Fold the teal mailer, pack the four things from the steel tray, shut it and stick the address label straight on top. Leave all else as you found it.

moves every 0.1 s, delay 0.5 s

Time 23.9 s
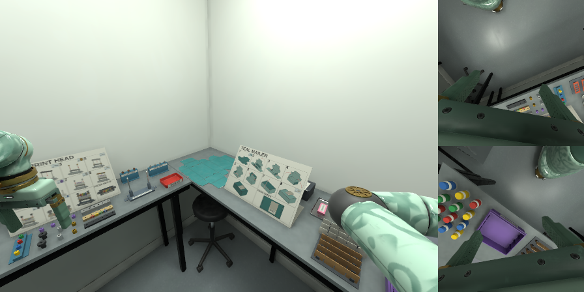C521 R632602284501600500400501491110e567557313 L383584326501600500400501492110e365544258 E495521

hold
R500500499499499500500
R500501497494496500500
R500501493486491500500e493503500
R503498490476484500500e486504501 L500499499
R509492489467477498500e482507500
R517484494459471495500e477511499
R527473507455464490500e471512498
R535462529453457486500e468513497
R537454557453451483500e466514495
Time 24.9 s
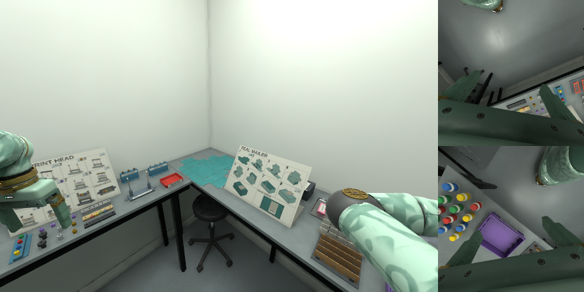C521 R633602282502598482402498479110e564558313 L383584326501600500400501492110e365544258 E495521

R531454588455447481500e466514493
R516459613460445480500e467513492
R495470627466445481500e469512491
R475482627471448484500e471511490
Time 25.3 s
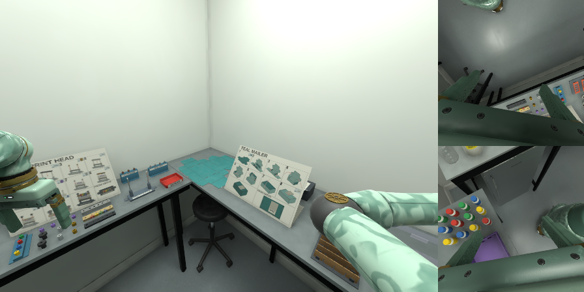C521 R641594283527575439418485445110e553563313 L382584326501600500400501492110e365544258 E495521

R461492615476455488500e476510490
R457500593482463491500e481508492
R464503565488473494500e486506494
R478503535494485496500e492503496
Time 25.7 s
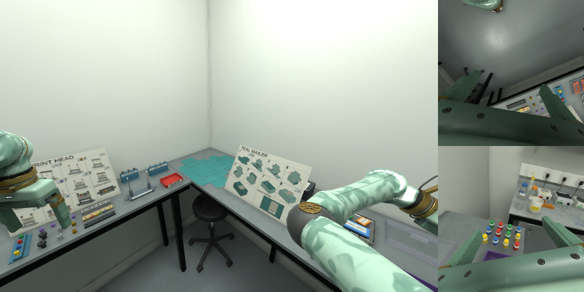C521 R650574327590516459471453417110e540567310 L383584326501600500400501492110e365544257 E495521

R491501513498494498500e497502498
hold
hold
hold
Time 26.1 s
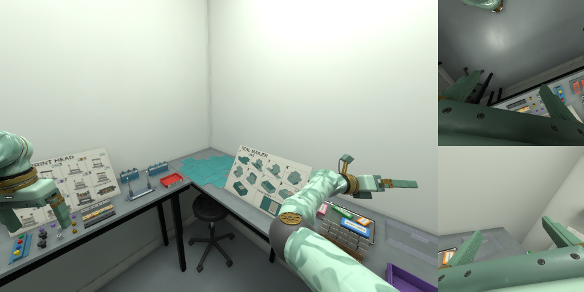C521 R634573367600498509505432427110e532570307 L383584326501600500400501492110e365544257 E495521

hold
R501499498
hold
hold
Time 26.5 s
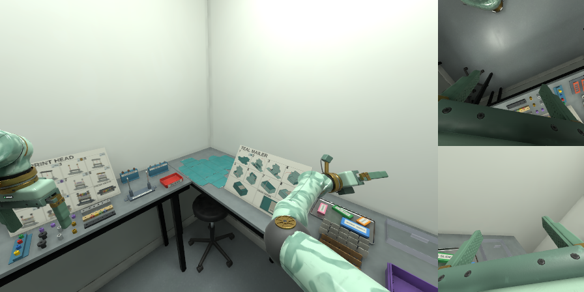C521 R632573370599497514508431428110e531571306 L382584326501600500400501492110e365544257 E495521

hold
hold
R501497501499499499500
R503492505498497497500
R505486510496494495500e506508499
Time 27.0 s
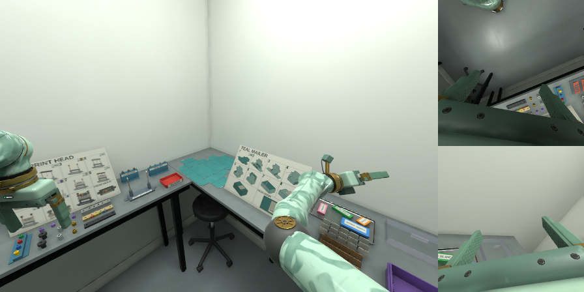C521 R632573370599497514508431428110e531571306 L383584326501600500400501492110e365544257 E495521

R504480516494492492500e509514498
R502474522492489488500e512517498
R495469529489486484500e514520497
R487466534487483480500e516523494
R474467540484480476500e517526492
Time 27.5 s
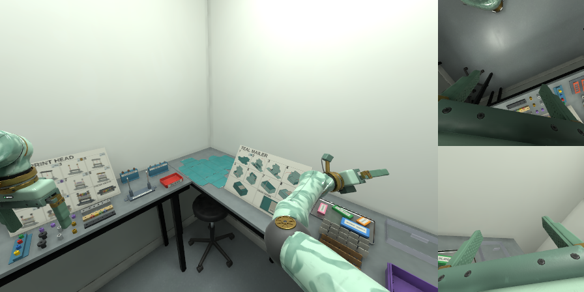C521 R633569373598492520508427432110e533572306 L383584326501600500400501492110e365544257 E495521

R461472545482478473500e519528490
R447481547480475469500e522531488
R435493545478473465500e526533484
R423508539477471462500e530535480
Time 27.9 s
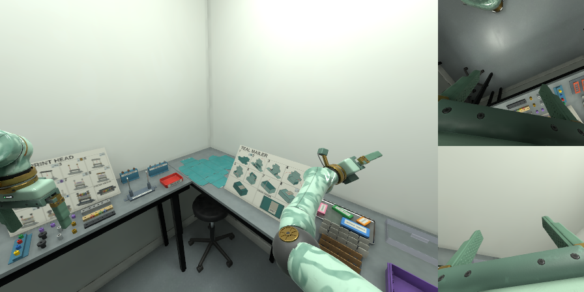C521 R631558384590477538503417444110e538579305 L383584326501600500400501492110e365544257 E495521

R411525530477469460500e533535476
R400543519478466460500e533533474
R396558505480465461500e533529473
R399570490483465463500e532525473
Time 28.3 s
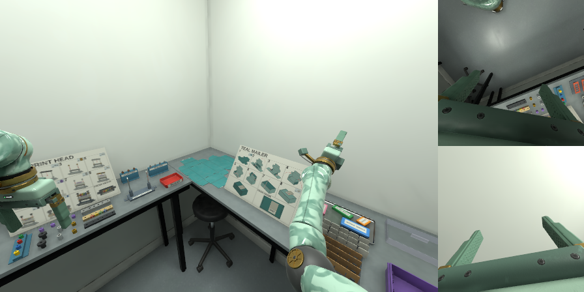C521 R610550402557461572480408467110e547591300 L383584326501600500400501492110e365544257 E495521

R409575477485466468500e529520474
R422572468488469473500
R438563465490473479500
R454550468493478484500
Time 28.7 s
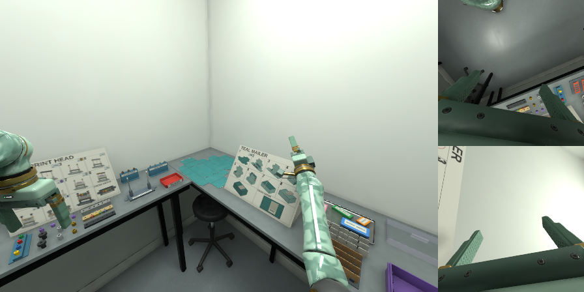C521 R566571411491477597439425476110e558604291 L383584326501600500400501492110e365544257 E495521

R471534476495485490500
R485517486497492495500
hold
hold
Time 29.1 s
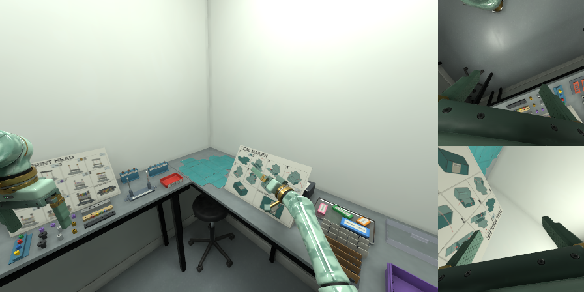C521 R536599399449503586428444460110e568611281 L382584326501600500400501492110e365544257 E495521

hold
hold
hold
hold
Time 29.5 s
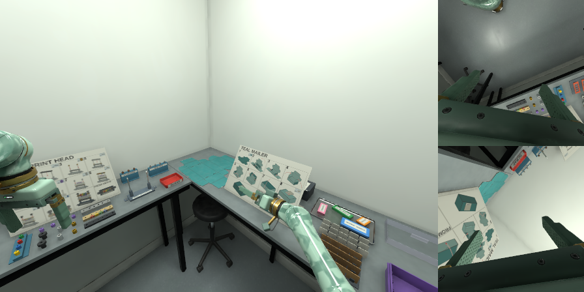C521 R530606394442510581428447454110e570613278 L383584326501600500400501492110e365544257 E495521

hold
R498500500500499500500
R487500498499496499500
R465501494497490497500
R439503486495483494500
R418505476493476490500
R406509464491470486500
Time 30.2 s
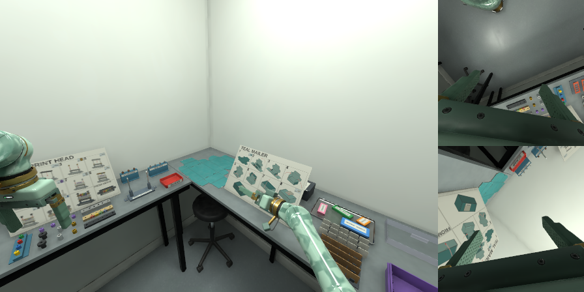C521 R530606394441510580429447454110e570612279 L382584326501600500400501492110e365544257 E495521

R405513452490467480500
R414519443490466474500
R431525439491467468500e475468529
R453529442494470463500e476465528
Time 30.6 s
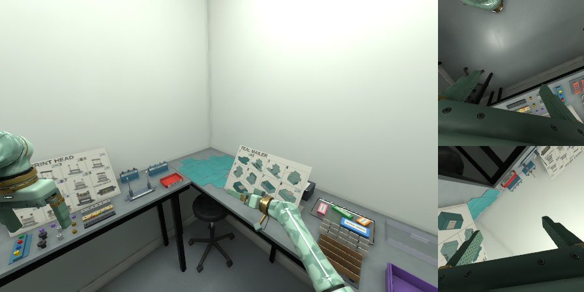C521 R507607389426520564436449442110e566609284 L382584326501600500400501492110e365544257 E495521

R478530451497474460500e476465525
R498526464500479460500e477466520
R512520478503484462500e479468516
R519513489505489467500e483472512
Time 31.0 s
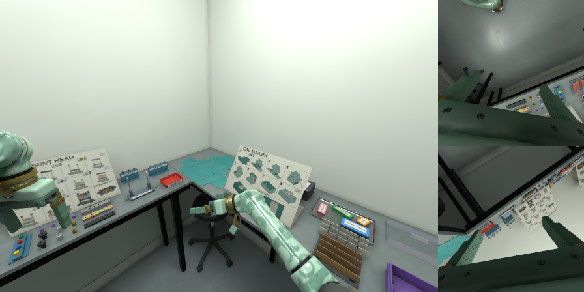C521 R469617364422560517453462420110e556599295 L383584326501600500400501492110e365544257 E495521

R519507496505493474500e487479508
R515502499504496482500e491485505
R509501500502498490500
hold
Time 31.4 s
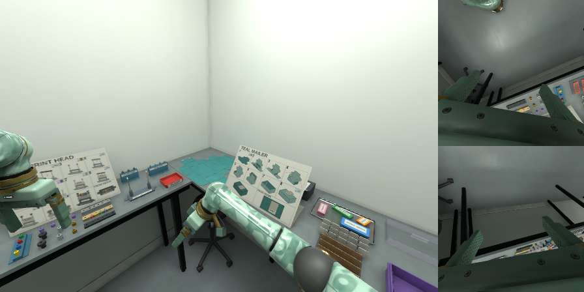C521 R468626352457590502462484409110e547585304 L383584326501600500400501492110e365544257 E495521

hold
hold
L509508497500507500485
L518516494499515501470
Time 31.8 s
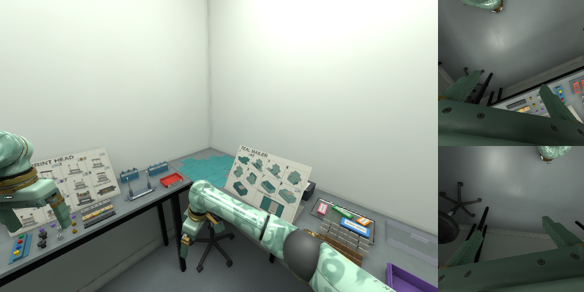C521 R474628351483598506466500406110e543579306 L383584326501600500400501492110e365544257 E495521

L522519492499519501500
L522519493499519500485
L522519492499518500500
L522519492499518500485
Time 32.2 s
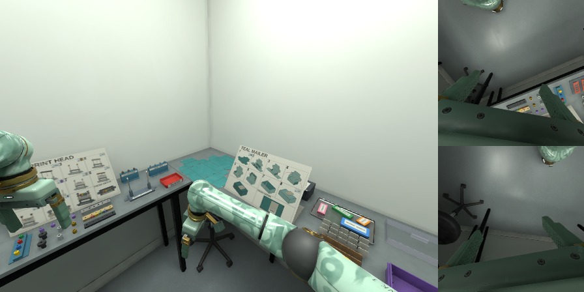C521 R474628351484599506466500406110e542579306 L384585326501600500400501495095e365545257 E495521

L522519493499518500500
L522519493499519500485
L522519493499519500500
L522519492499518500485
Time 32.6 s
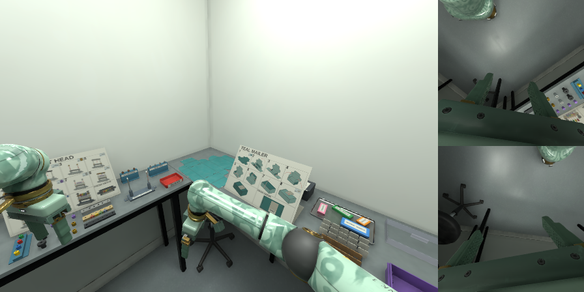C521 R474628351484599506466500406110e542579306 L393593323499600498402500522065e365549258 E495521

L522519492499518500500
L522519493499518500487
L522519493498518500500
L522519492498518500495
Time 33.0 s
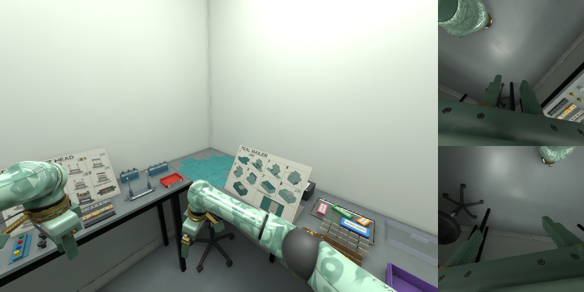C521 R474628351484599506466500406110e542579306 L403603319498600497414500550022e366552259 E495521

L522519492499519500500
L522519493499519499500
L522519493498518499500
L522519492498518500500
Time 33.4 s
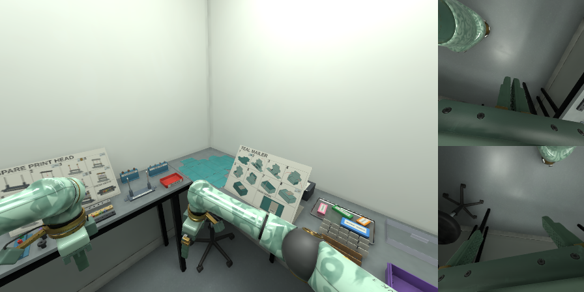C521 R474628351484599506466500406110e542579306 L411610317497600496427501569004e368557262 E495521

L522519492499518500500
L522519492499518499500
L521519492498518499500
L520518493498517500500
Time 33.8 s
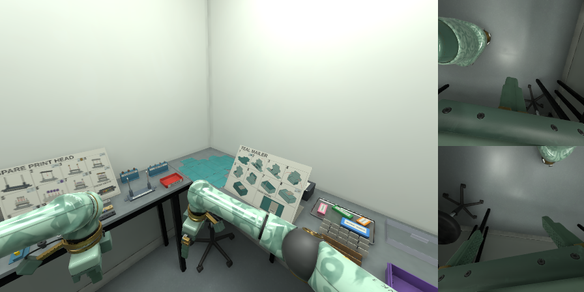C521 R474628351484599506466500406110e542579306 L420618314497600494449503586000e371562266 E495521

L513511496499511500500
hold
hold
hold
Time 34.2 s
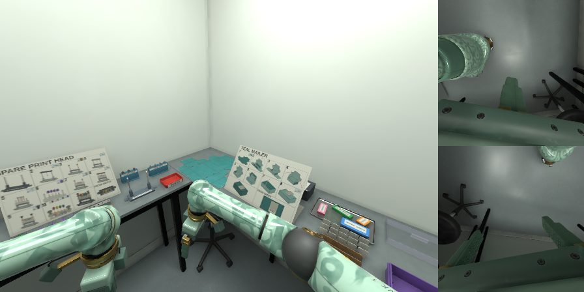C521 R474628351484599506466500406110e542579306 L429626311496600493473505596000e375568269 E495521

hold
hold
hold
L500500499 B502501499
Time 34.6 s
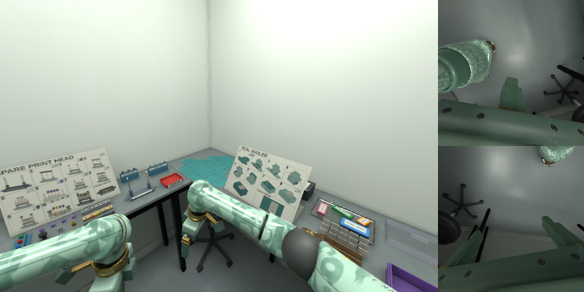C521 R474628351484599506466500406110e542579306 L432629310495600493482506598000e377570271 E495521

B503502498
B504503498
B505503498
B507504497
B508505496
B509505495
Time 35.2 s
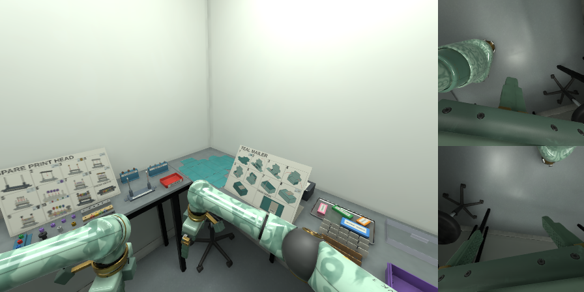C521 R474628351484598506466500406110e542579306 L432629310495600493482506598000e377570271 E495521

B510506495
B511507495
B513507494
B514508493
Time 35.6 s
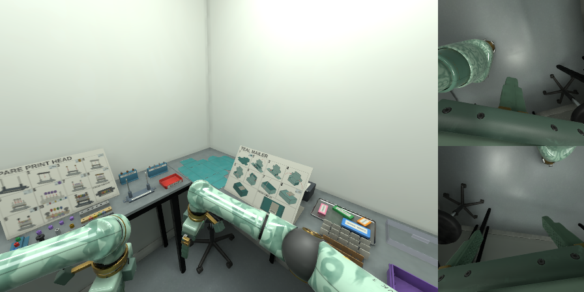C521 R474628351484598506466500406110e542579306 L432629310495600493482506598000e377570271 E495521

B515509493
B516509492
B517510492
B518511491
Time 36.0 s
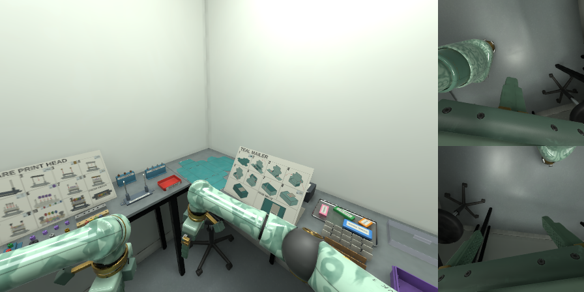C521 R474628351484599506466500406110e542579307 L432629310495600493482506598000e376570272 E495521

B518511491
B520511490
B521512490
B522513489
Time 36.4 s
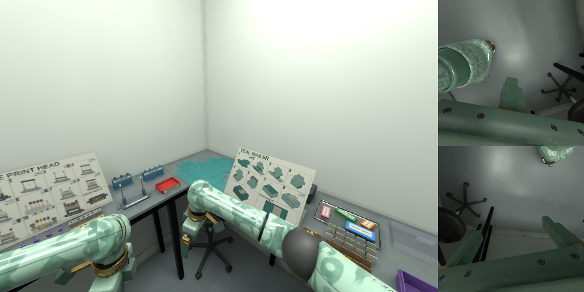C521 R474628351484599506466500406110e542579306 L432629310495600493482506598000e377570271 E495521

B522513489
B523514488
B524514488
B525515488
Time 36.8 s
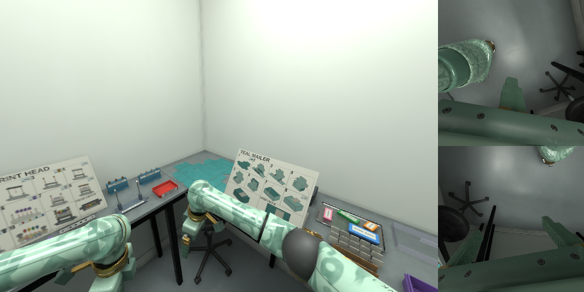C521 R474628351484599506466500406110e542579307 L432629310495600493482506598000e376570273 E495521

B526515488
B526515487
B527515487
B527516486
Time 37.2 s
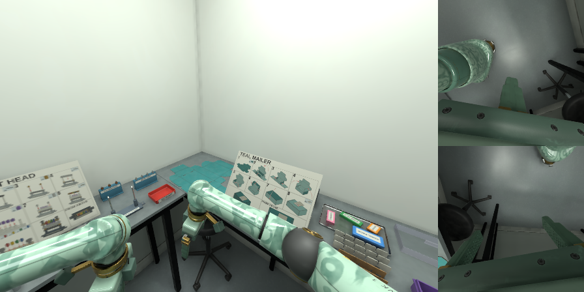C521 R474628351484599506466500406110e542579307 L432629310495600493482506598000e376570273 E495521

B528517486
B528517486
B529517486
B529517486
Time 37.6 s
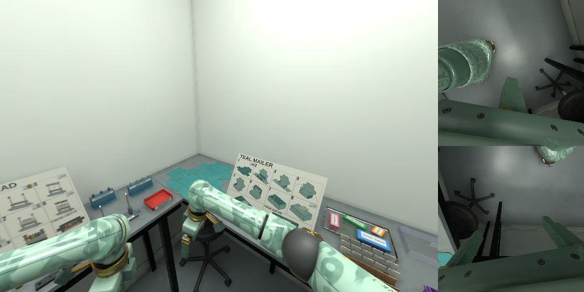C521 R474628351484599506466500406110e542579307 L432629310495600493482506598000e376570273 E495521

B530517486
B530517485
B530517485
B530518485
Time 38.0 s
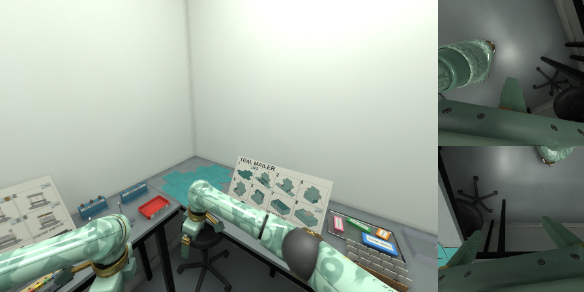C521 R474628351484599506466500406110e542579307 L432629310495600493482506598000e376570273 E495521

B530518485
B531518485
B531517485
B530517485
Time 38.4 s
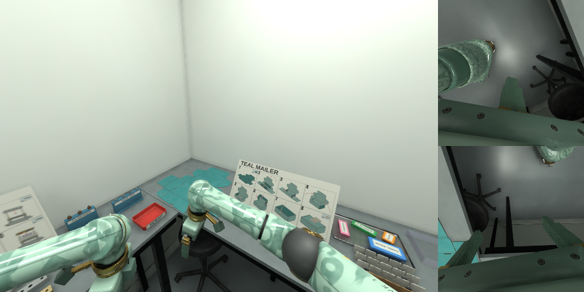C521 R474628351484599506466500406110e542579306 L432629310495600493482506598000e377570271 E495521

B530518485
B530518485
B530518485
B530517486
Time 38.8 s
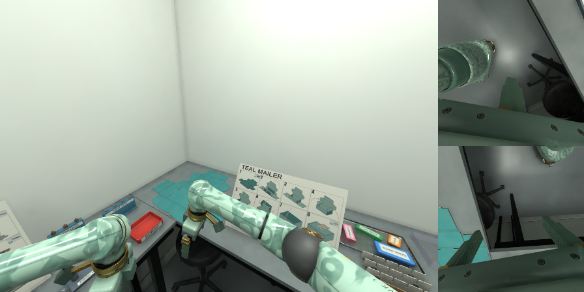C521 R474628351484599506466500406110e542579308 L432629310495600493482506598000e376570273 E495521

B530517486
B529517486
B529517486
B529517486
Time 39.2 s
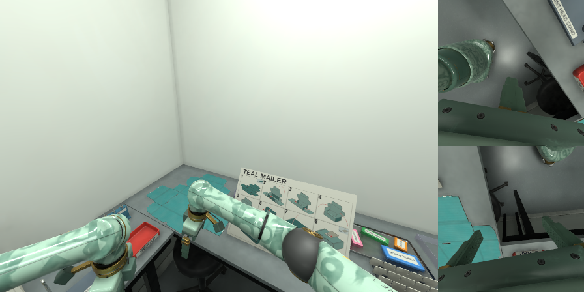C521 R474628351484599506466500406110e543579306 L432629310495600493482506598000e377570271 E495521

B528516486
B527516486
B527516487
B526515487
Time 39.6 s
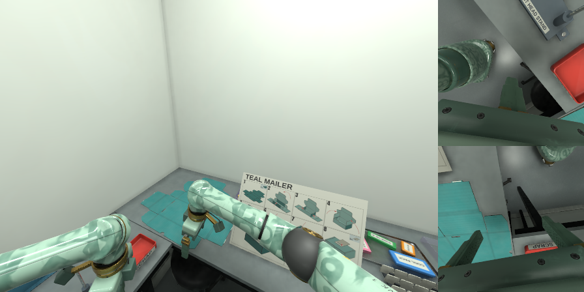C521 R474628351484599506466500406110e542579307 L432629309495600493482506598000e376570273 E495521

B525515487
B525515488
B524514488
B523513489
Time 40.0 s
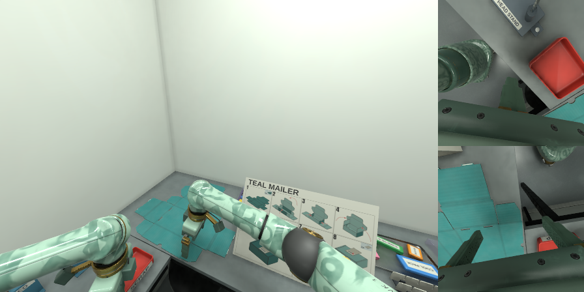C521 R474628351484599506466500406110e542579307 L432629310495600493482506598000e376570273 E495521

B523513489
B522513489
B521512489
B520512490
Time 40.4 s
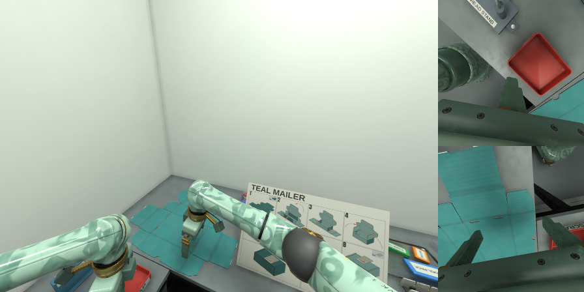C521 R474628351484599506466500406110e542579307 L432629310495600493482506598000e376570272 E495521

B519511491
B518511492
B517510492
B516509492
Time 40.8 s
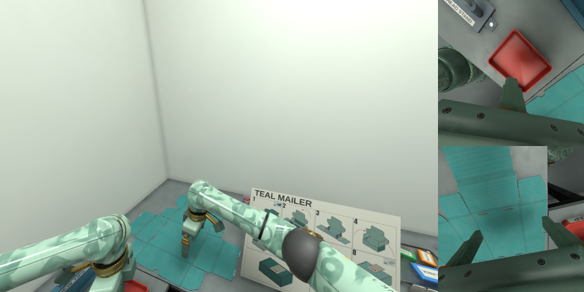C521 R474628351484599506466500406110e542579307 L432629309495600493482506598000e376570272 E495521

B514508492
B513508493
B512508494
B512507495
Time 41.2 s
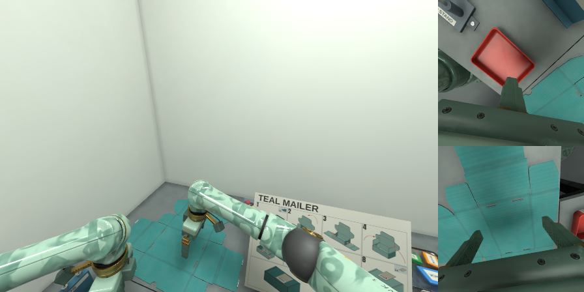C521 R474628351484599506466500406110e542579307 L432629310495600493482506598000e376570272 E495521

B510506495
B509505496
B508505496
B507504497
